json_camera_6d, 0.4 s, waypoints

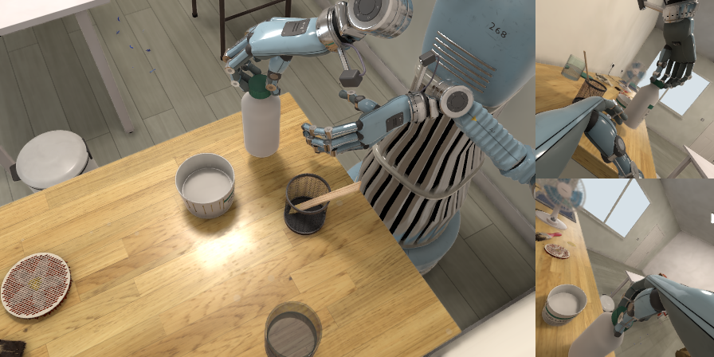R -11 -162 779, -3 51 86, -96 -26 12, 35, tips 17 64 127, 25 114 128, 7 116 128, -11 105 122, -28 109 106. L 123 -136 929, -73 -37 57, 65 -65 40, 108, tips 16 -27 126, 25 -151 127, 7 -152 127, -11 -152 122, -28 -154 105. Camera 806, 1 -52 -86
{"right": {"position": [-0.011, -0.162, 0.779], "rotation": [-0.288, 0.822, -0.490, -0.957, -0.261, 0.125], "gripper": 0.035, "thumb": [0.017, 0.064, 0.127], "index": [0.025, 0.114, 0.128], "middle": [0.007, 0.116, 0.128], "ring": [-0.011, 0.105, 0.122], "little": [-0.028, 0.109, 0.106]}, "left": {"position": [0.123, -0.136, 0.929], "rotation": [-0.221, -0.663, -0.715, 0.647, -0.648, 0.401], "gripper": 0.108, "thumb": [0.016, -0.027, 0.126], "index": [0.025, -0.151, 0.127], "middle": [0.007, -0.152, 0.127], "ring": [-0.011, -0.152, 0.122], "little": [-0.028, -0.154, 0.105]}}

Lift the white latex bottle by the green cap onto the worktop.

{"right": {"position": [-0.013, -0.141, 0.803], "rotation": [-0.283, 0.821, -0.496, -0.958, -0.264, 0.110], "gripper": 0.020, "thumb": [0.018, 0.087, 0.122], "index": [0.023, 0.095, 0.124], "middle": [0.007, 0.103, 0.125], "ring": [-0.011, 0.104, 0.122], "little": [-0.028, 0.109, 0.106]}, "left": {"position": [0.123, -0.136, 0.929], "rotation": [-0.221, -0.663, -0.715, 0.648, -0.648, 0.400], "gripper": 0.108, "thumb": [0.016, -0.027, 0.126], "index": [0.025, -0.151, 0.127], "middle": [0.007, -0.152, 0.127], "ring": [-0.011, -0.152, 0.122], "little": [-0.027, -0.154, 0.105]}}
